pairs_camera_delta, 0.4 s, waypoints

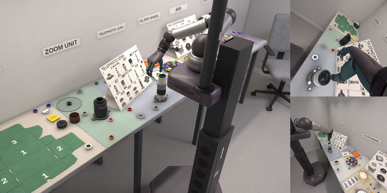R 65 -152 1697, -3 82 57, -78 34 -53, 72, tips 15 3 124, 24 90 126, 7 90 126, -10 40 65, -22 40 58. Base. Camera 1056, 3 -82 -57

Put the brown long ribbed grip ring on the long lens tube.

position x=-75 y=+21 z=-28 rotation rx=+1.1 ry=-41.9 rz=-28.9 thumb thumb_x=+0 thumb_y=+0 thumb_z=+0 index index_x=+0 index_y=+1 index_z=+0 middle middle_x=+0 middle_y=+0 middle_z=+0 ring ring_x=+0 ring_y=+0 ring_z=+1 little little_x=+0 little_y=+0 little_z=+1
